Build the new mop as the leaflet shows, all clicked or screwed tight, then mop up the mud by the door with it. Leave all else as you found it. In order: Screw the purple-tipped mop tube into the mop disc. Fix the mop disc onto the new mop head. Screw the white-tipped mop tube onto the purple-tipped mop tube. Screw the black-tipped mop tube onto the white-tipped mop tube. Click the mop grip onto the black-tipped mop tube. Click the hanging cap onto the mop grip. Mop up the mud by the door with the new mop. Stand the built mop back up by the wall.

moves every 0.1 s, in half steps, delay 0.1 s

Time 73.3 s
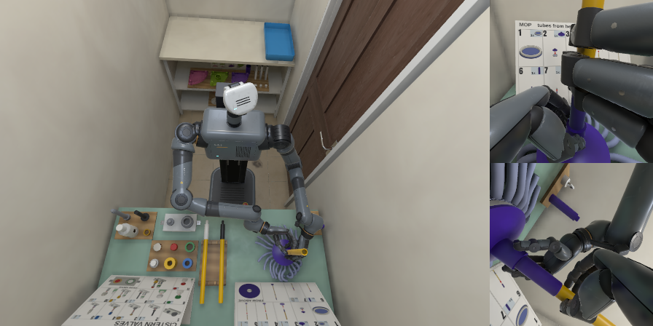C564 R571762262544500410590493544019t515525624i525561624m506561624r486560620e447728313 L576790262439578484486509599024t520477623i525435626m506437625r487446620e592771381

R501504490500482500500t501495499i501508500m500507500r499508500
R501502490499474498500t501492500i501513501m500512501r499512501e476568530
R496508484498476499500t501493500i501510501m500509501e481574536
R495512484499480502500t501498500i500504500m500505500e492524512
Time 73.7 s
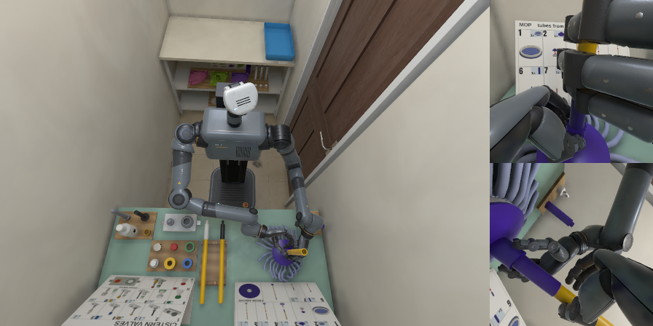C564 R571762262558498419581493558037t516518623i526572625m506571625r485571621e443738317 L576790262439578484486509599024t520477623i525435626m506437625r487446620e592771381

R499506491500482500500t500502500i500501500r500502500e503470484 L502534501
R502504494501482498500t500503500e508444473
R502506492499478498500
R500506487498472499500
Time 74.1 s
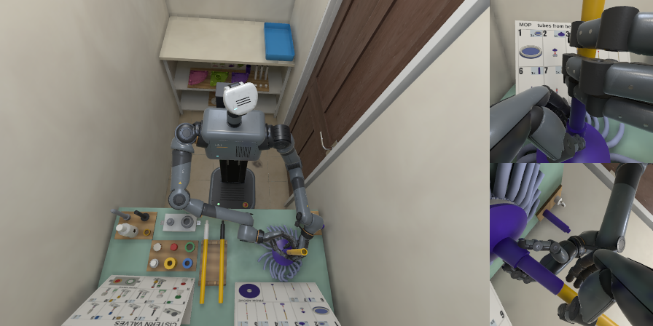C564 R571762262568497426573493568037t517520623i526573625m506573624r485573621e443732314 L576790262439578484486509599024t520477623i525435626m506437625r487446620e592771381

R498504485498466499500
R498504485501462498500
R500506487501462498500
R500506485498462499500
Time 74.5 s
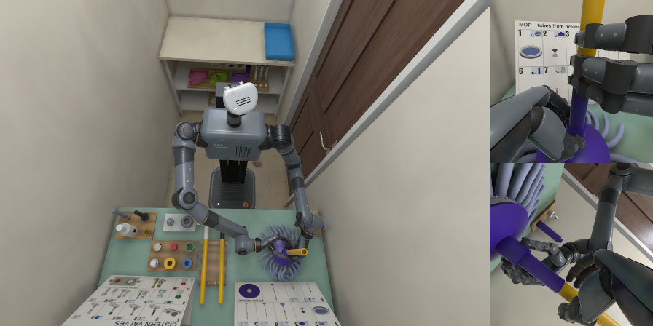C564 R570762261586495449550494586036t517520623i526573625m506573624r485573621e456719310 L576790262439578484486509599024t520477623i525435626m506437625r487446620e592771380

R502504488498468499500
R503502490500482500500
hold
hold
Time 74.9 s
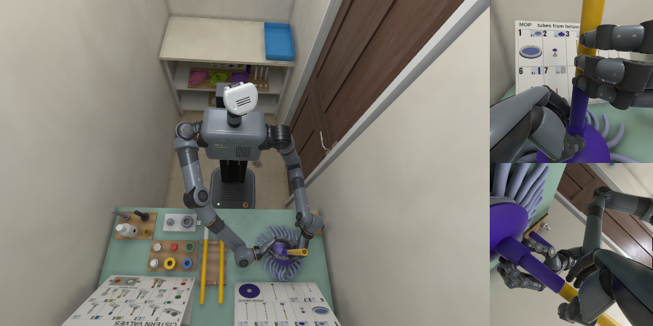C564 R570761261593495463536496593036t517520623i526573625m506573624r485573621e464722312 L576790262439578484486509599024t520477623i525435626m506437625r487446620e592771380

hold
hold
Rt500501500i500499500m500499500r500498500
R504504495502500499500t500505500i500495500m500495500r500495500
hold
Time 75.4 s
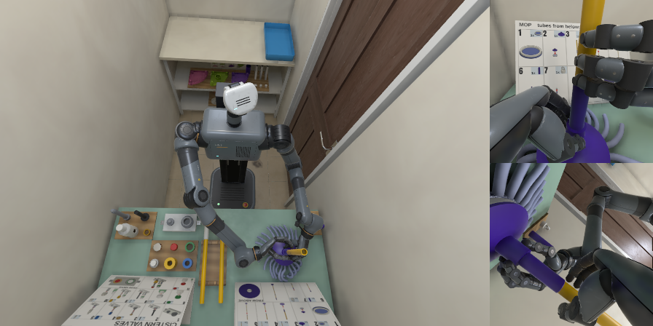C564 R570761261593494463537495593033t517522623i526572625m506571624r485571621e464722312 L576790262439578484486509599024t520477623i525435626m506437625r487446620e592771380

Rt500504500i500495500m500495500r500495500
Rt500504500i500495500m500495500r500495500
Ri500495500m500495500r500495500
Rt500504500i500495500m500495500r500495500
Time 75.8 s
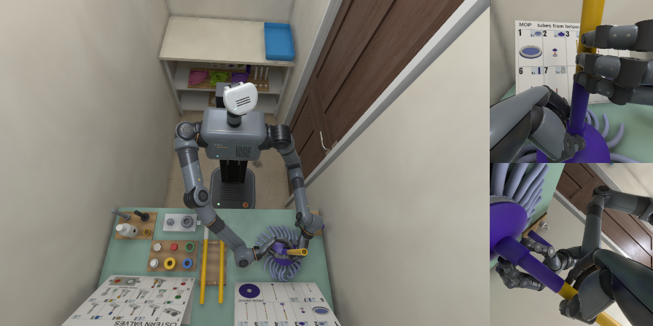C564 R570761261593494463537495593022t517527623i525565625m506565624r486564621e464722312 L576790262439578484486509599024t520477623i525435626m506437625r487446620e592771380

Rt500504500i500495500m500495500r500495500
Rt500501500i500499500m500499500r500495500
R502504492t502521493i499489496m500495497r500497499
Rt505541480i498478490m500489494r500494498
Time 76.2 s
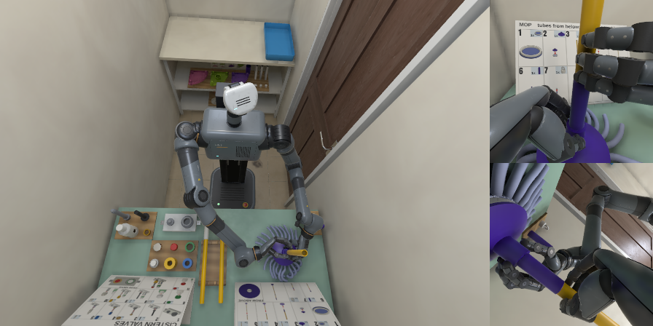C564 R570761261593494463537495593018t517528624i525562625m506563625r486561622e464722312 L576790262439578484486509599024t520477623i525435626m506437625r487446620e592771380

Rt508552467i498470484m500484492r501491496
Rt508550469
Rt509550468i497469484m500483492
hold
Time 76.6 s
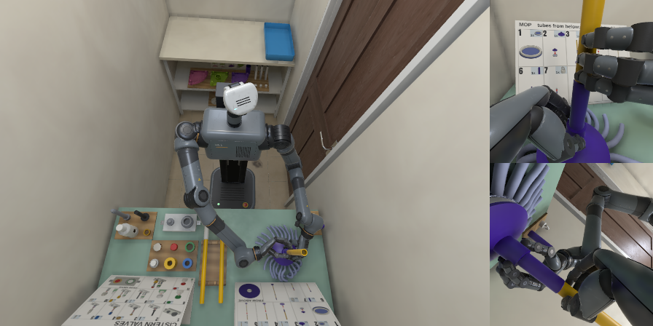C564 R570761261593494463536495593015t516531623i525562624m506562624r486561621e464722312 L576790262439578484486509599024t520477623i525435626m506437625r487446620e592771380

hold
R502504494
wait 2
R504504495502514501500
R505504497502528501500e446476484
R504504501502532501500
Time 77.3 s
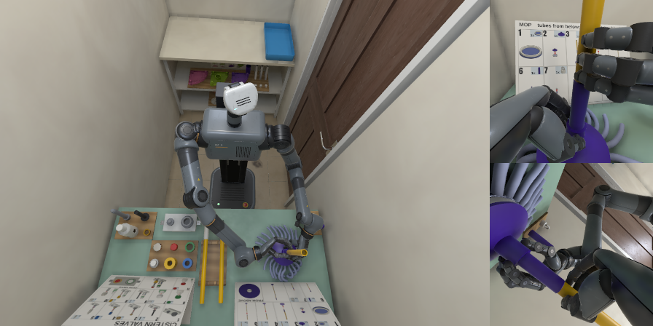C564 R570761261590494457542494590015t516530623i525562624m506562624r486561621e459720311 L576790262439578484486509599024t520477623i525435626m506437625r487446620e592771380

R504504501504532501500
R506502500504534501500
R509502499502534501500
R509502499502532501500t510551467m500484493e459556519
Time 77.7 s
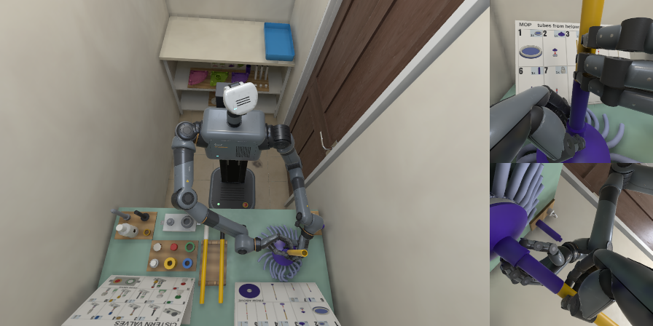C564 R570761261577495437563493578014t516530623i525561624m506561623r486560620e448724311 L576790262439578484486509599024t520477623i525435626m506437625r487446620e592770380

R509502499504530501500e466570527
R507502498502522501500e479566527
R506502495500514500500t510553466i498472486m500486494r500495498
R506502494500510500500
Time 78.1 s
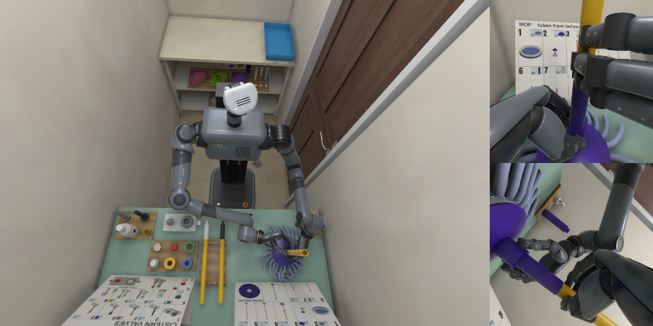C564 R570761261565497424576493565012t516531623i525559623m506560623r486557619e443735316 L576790262439578484486509599024t520476623i525434626m506437625r487446620e592771380

R508502494502506501500t510546471i498471486m500482492r500497499
R507504492502506501500t506524484i498478489m500490496
R505504491500506500500t506521488i498480491m500491497r500500501e503518511
R503506490500506500500t501490507i501508502m500506503r500501503e503504503
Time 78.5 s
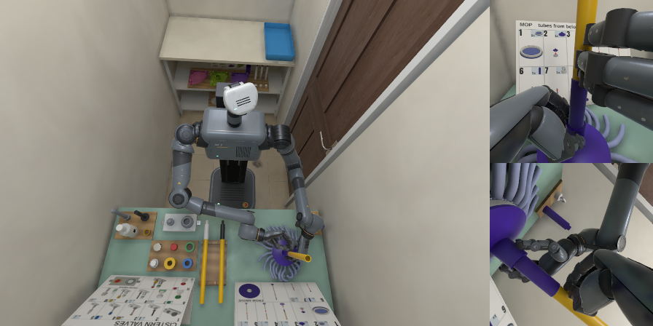C564 R571761262561497421579492561000t516550616i524553622m506554622r487554618e442741319 L576790262439578484486509599024t520475622i525433626m506436625r487446620e592770380

Rt501491507e502496499 L499536504
Rt501492506r500498502
R502506486t502502500i499491498m500496499r500499500
Rt505521486i498478491m500489495
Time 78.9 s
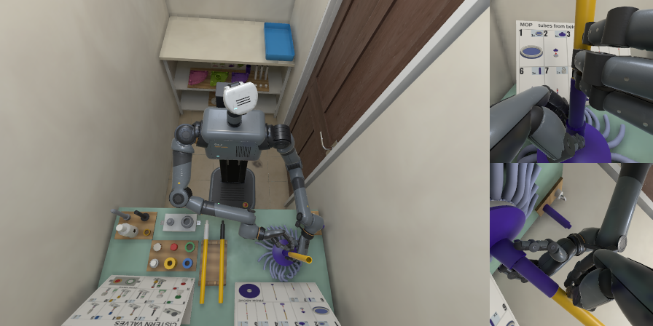C564 R571761262560497420580492560000t517550620i525561624m506559624r487554621e442741319 L576790262439578484485509599024t520475622i525433626m506436625r487445620e592770380

R504504493t508536471i497468484m500483492 L499538504
Rt509535471i497469483m500484492r500499500
R506506495t509533472r500499500
Rt508531475i498474486m500486493 L499536502
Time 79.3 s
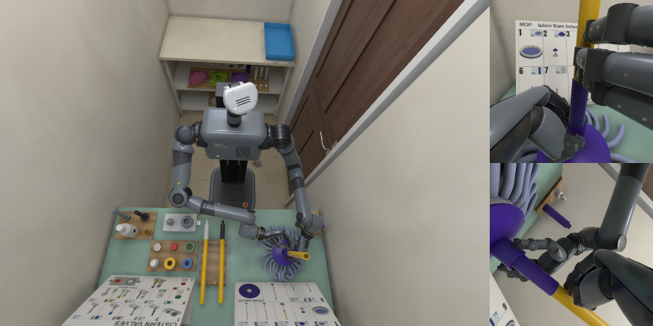C564 R571760262560497420580492560000t516554618i524556623m506556623r487553621e442742320 L576790262439578484486509599024t520476622i525433626m506436625r487445620e592770380

Rt507527479i498477488m500487494
Rt506525482i498479490m500488495
R500508492500498500500t505517488i499484493m500493497r500503501
R499510491500494500500t502493501i500501499m500506500r499512501
R498512493502494501500t501469506i502517501m500514501r498522500
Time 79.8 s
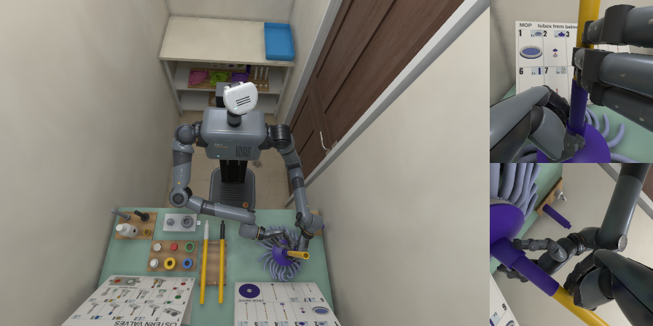C564 R570761263561497421579492561000t516553618i524557624m506556623r487554621e442740319 L576790262439578484486509599024t520476622i525433626m506436625r487445620e592770380

R498514493501494502500t500463506i502520500m500520501r498517500
R496514493499494502500t500463506i502517501m500516501r499512499
R493514488500494500500t500465503r499506500
R499512496500492500500t500485500i500502500
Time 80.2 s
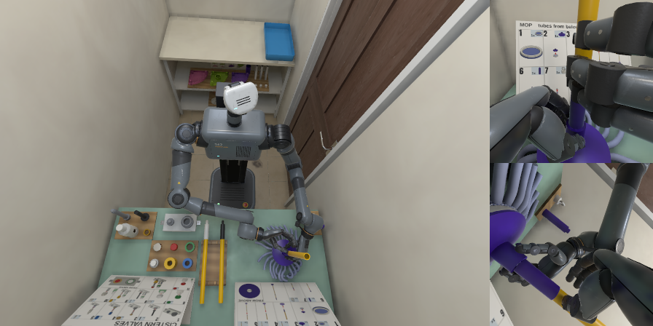C564 R570762263564497423577493564034t517524623i526575624m506574624r485574621e441736316 L576790262439578484486509599024t520476622i525434626m506437625r487445620e592770380

R499512496500492500500t500499500r500502500
R507514490t500505500
R517514478t500506500
R523516474t500503500
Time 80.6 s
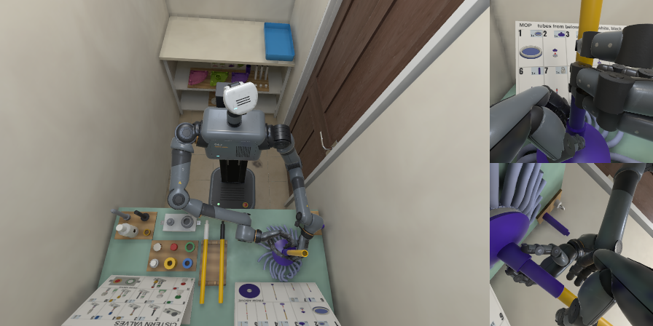C564 R569764263568496426573493568048t517513623i526577624m506577624r485577621e443731314 L576790262440578484486509599024t520476622i525434626m506437625r487445620e592770381

R521516471501500502500
R499514468
R469512463
R467510458
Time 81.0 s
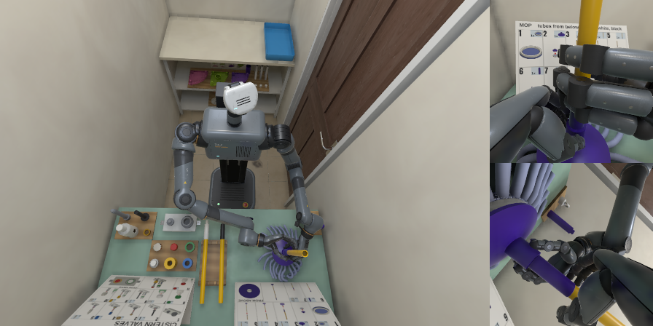C564 R572766258568497427573493568045t517516623i526577624m506577624r485577621e449730313 L576790262439578484486509599024t520476622i525434626m506437625r487445620e592770381

R488508457
R505508451
R513508450i499492500m500496499r500495499
R520508454i499490500m500498500r500495499
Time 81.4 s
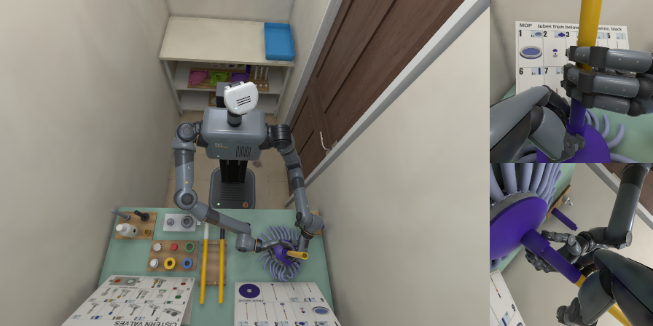C564 R570766251569497427572493569050t517516623i527585624m506578624r484580621e454727312 L576790262439578484486509599024t520476622i525433626m506437625r487446620e592770380

R524504455i499487500r500496500
R527504460i499487500m500501500r500499500
R532504464i499488500r500501500
R536502471i499489500r500502500
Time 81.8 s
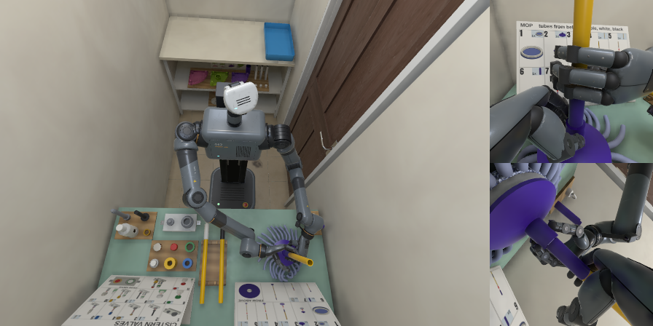C564 R576766247569497428572493569046t517515623i527579624m506577624r485576621e465728315 L576790262439578484485509599024t520474622i525432626m506435626r487445620e592770380

R535502481i499491500
R517506505e502498501
R496506532i500499500e448496484 L497538503
R491504535i500504500e446500485
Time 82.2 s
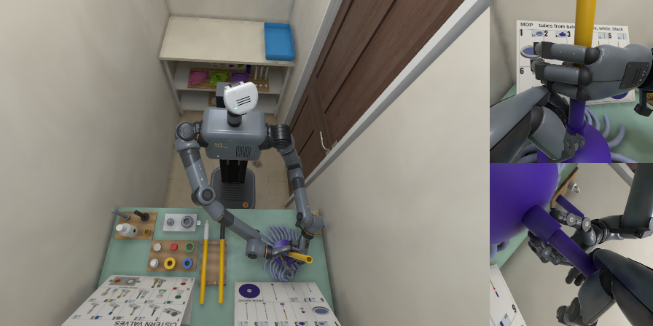C564 R580765247568497427573493568041t517516623i525568624m506578624r485578621e465728315 L576790262439577484486509599024t520476622i525433626m506436625r487445620e592770381

R499504518i501506500
Ri501508501 L500536500
Ri501508501
Rt500501500i500502501m500499500r500499500
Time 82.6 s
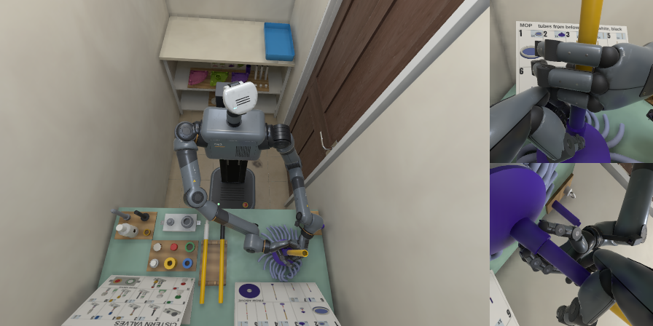C564 R579765251568497427573493568042t517516623i526570624m506578624r485578621e462728314 L576790262439577484486510598024t520476622i525434626m506437625r487445620e592770381

R500504500500492500500t500505500i500497500m500496500r500495500
R491502508498480499500i500496500
R481498509498472499500t500505500i500495500m500496500r500496500
R477494508500470500500t500504500i500496500m500496500r500496500 L500536500
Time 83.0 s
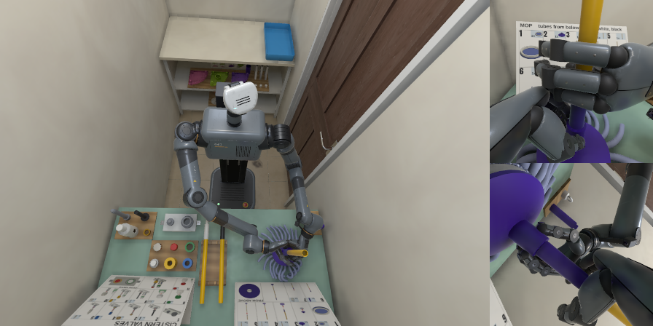C564 R578764254575495434566494575035t517520623i525568625m506574624r485573621e461725313 L576790262439578484486510599024t520476622i525434626m506437625r487445620e592770381

R477494508500470500500t500504500i500495500m500496500r500496500
R481496509498470499500t500504500i500495500m500496500r500496500
R483494509498470499500t500504500i500495500m500496500r500496500
R481494509498470499500t500504500i500501500m500496500r500496500
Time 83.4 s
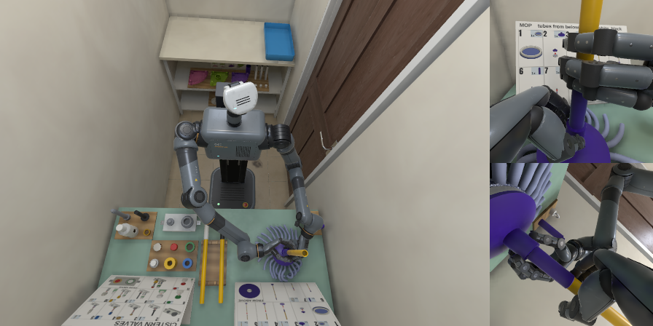C564 R573762258587494452548495588025t517524623i525563625m506570624r485569621e463722312 L576790262439578484486509599024t520476622i525434626m506437625r487445620e592770381

R486498504500478500500t500504500i500500499m500496500r500496500
R494502498t500504500i500499499m500496500r500496500
Rt500504500m500496500r500496500
R504506493500500500500t500499500i500499500m500496500r500496500
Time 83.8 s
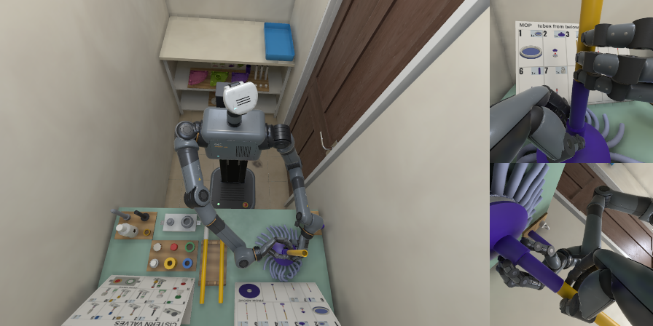C564 R570761261593494463536495593020t517528624i525564625m506565624r486564621e465722313 L576790262439578484486509599024t520476622i525434626m506437625r487445620e592770381

R504506493m500495500r500496500
Rt501516496i499492498m500497499r500499500
Rt504538484i498480492m500492496r500496499
Rt508552469i498471486m500487493r501493497
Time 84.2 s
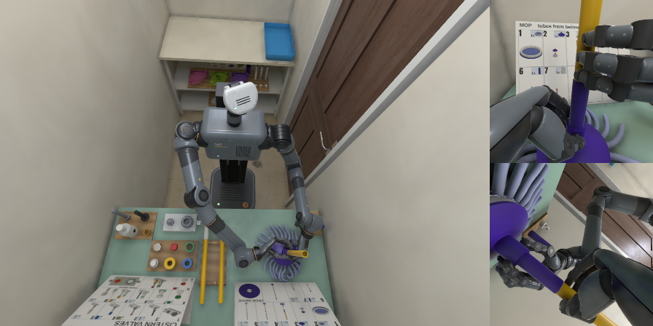C564 R570761261593494463536495593017t517529623i525563624m506562625r486562621e465722313 L576790262439578484486509599024t520476622i525434626m506437625r487445620e592770381

Rt509551467i498470484m500485492r501491497
Rt509551467i497468484m500483492
hold
R504506495502510501500
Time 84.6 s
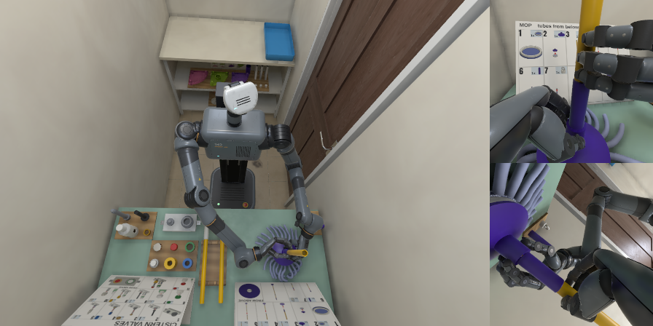C564 R570761260593494464536496593015t517531623i525562624m506562624r486562621e465722313 L576790262439578484486509599024t520476623i525434626m506437625r487445620e592770381

R505506497504524501500e453472481
R504504499504530501500
R506504500502532501500
R509504499502532501500
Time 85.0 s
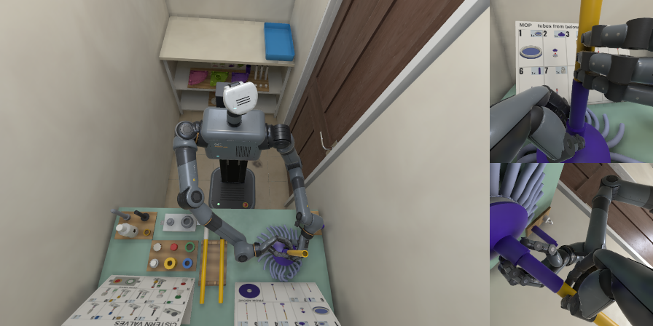C564 R570761261587495451549494587014t516531623i525562624m506562624r486561621e457718310 L576790262439578484486509599024t520476622i525434626m506437625r487445620e592770381

R509504499504532501500t510552466i498470484
R509502499504532501500
R509502499502534501500
R509502497501530502500t510553465i498472486m500487494e472586535
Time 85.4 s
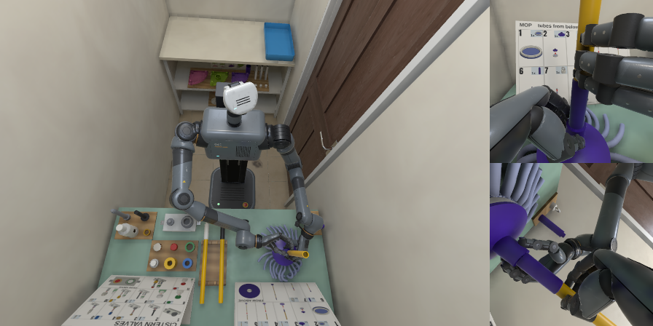C564 R570761261571496430570493571013t516530623i525560624m506560623r486558620e445729313 L576790262439578484486509599024t520476622i525434626m506437625r487445620e592770380

R509502499502522501500t510547469m500486493r500495498e487576536
R513500498501516498500t507526482i498478489m500491496e504518507
R509504492502518501500t506523486i498480491m500491497r500499500e511456478
R507506490501526502500t501490508i501508503m500501504r500501503e520438470
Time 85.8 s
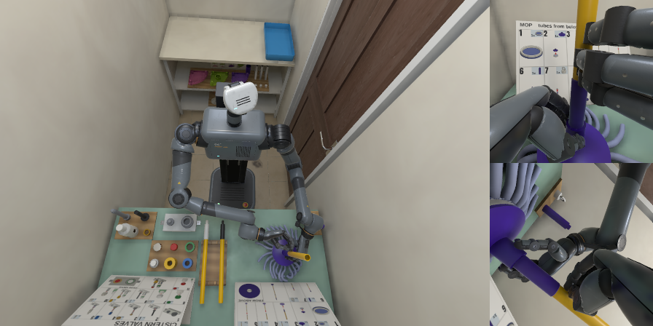C564 R571760262559497420580492559000t516551616i524554622m506555621r487552618e444734315 L576790262439578484486509599024t520475622i525433626m506436625r487445620e592770380

R507508492503532503500m500500503
R505508489503534503500t501492506m500498502r500499502
R505510485503532503500m500494500
Rt503512494i499486495m500493496r500499500
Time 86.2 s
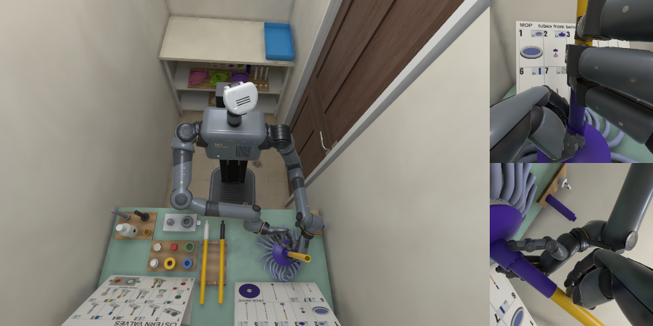C564 R572760263541499409591492541000t517550621i525562625m506556626r487553621e450725312 L576790262439578484486509599024t520475622i525433626m506436626r487445620e592770380

R499510483t506531479i498473488m500486492r500499500
Rt510541466i497467483m500482489
R501506484500504500500
Rt509535472i498473486m500484491
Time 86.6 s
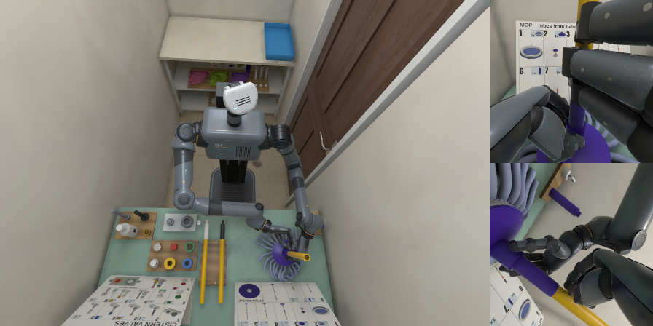C564 R572761262536500407593492536000t516554619i524557624m506555625r487552621e451725311 L576790262439578484486509599024t520475622i525433626m506436625r487445620e592770380

R500506485t508532476i498476487m500485492
R502504492500500500500t507529480i498478489m500487493
Rt506525484i498481491m500488494
R503506490t506521487i499483492m500489495
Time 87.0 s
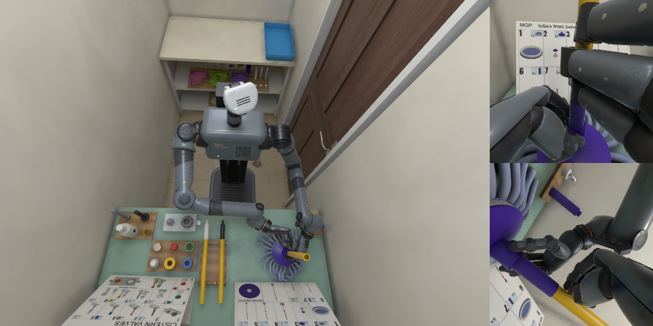C564 R572761263536500407593492536000t516554619i524556624m506555624r487551621e451725312 L576790262439578484486509599024t520475622i525433626m506436625r487445620e592770380

Rt505519489i499485493m500490495
Rt505520489i499484493
R501506490502500501500t505520488i499483493 Lt504453477i497534485m500518492
R501506490502496501500t504512493i499488495m500494497r500504500 L499534502t501479494i499515496m500508497
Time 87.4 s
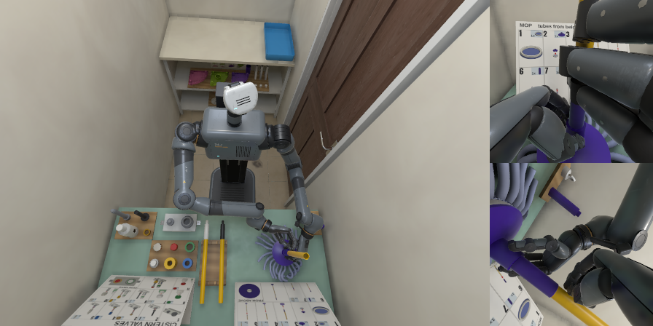C564 R572760263536500407593492536000t516553620i524558624m506555625r487551621e451725311 L576790262440578484486509599024t520475622i525433626m506436625r487445620e592770381

R499506489500492500500t502491501i500501499m500506499r499511500 L499532502t500501500i500499500m500499500r500499500
R499506489500490500500t501472504i501512500m500516500r499514500 L499530502
R499506489500488500500t500469504i501514500m500517500r499516500 L499530502t500501500i500498500m500498500r500497500
R497508489500490500500t500468505i501511501r499512500 Lt500501500i500498500m500498500r500496501
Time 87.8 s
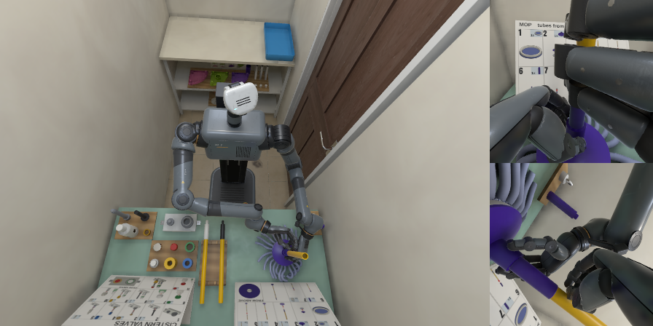C564 R572760263542499409590492542002t517546619i525564624m506565624r486563621e449725312 L576790262439578484486509599029t520478623i525431626m506434626r487445619e592770380

R492510485499492502500t500470504 Lt500503499i500496499m500495499r499493502
R477510493499486502500t500471503 Lt498506500i501492498m500491499r498482503
R461508505498476499500t501472503 Lt497510501i501488498m500487500r498473503
R452508513498470499500t501476502e432544525 Lt497512501i501486499m500485500r497466502
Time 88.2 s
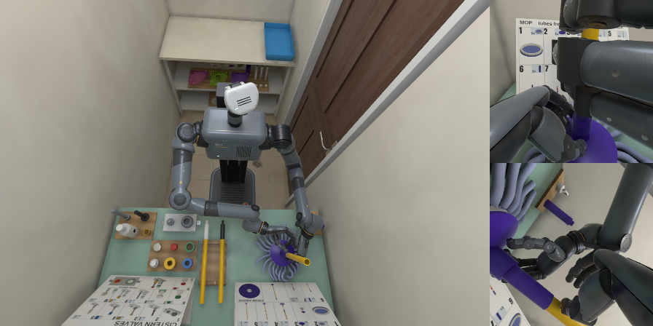C564 R569761265554498416584492554042t517514623i526572625m506573624r485573621e441729313 L577792263439578485485508599044t519484623i526422625m506425625r486435618e592771381

R456508522498468501500t500502501e442522518 L494516498t498508501i501492500r497470501
R463506512501474502500t499511500e461490503 L498506499503500505500i500498500r498475499
R471504498510482503500t499513500e480462490 L502490501500498508500r499487499
R472500483514488502500 L504480501497496510500r500497500
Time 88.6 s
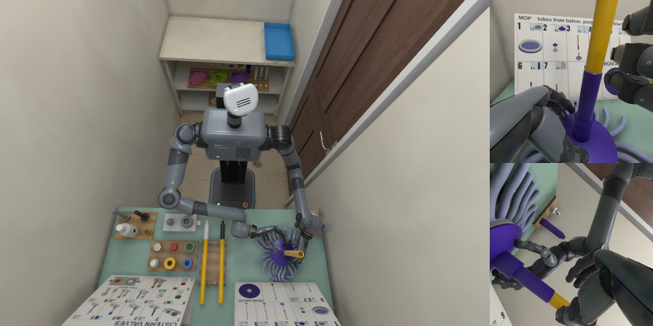C564 R561762267569501428572492569039t517517624i526572625m506573624r485573621e432728315 L576792262437576485485507599061t517492624i527415625m506415625r483401619e591771381

R469500478514490502500 L503476503498496508500t500499500r501511502
R465500479515488505500 L503472503498496508500r501514502
R458500474517488505500 L503470503497496510500r501511501
R449498470521488506500 L504468501498496512500
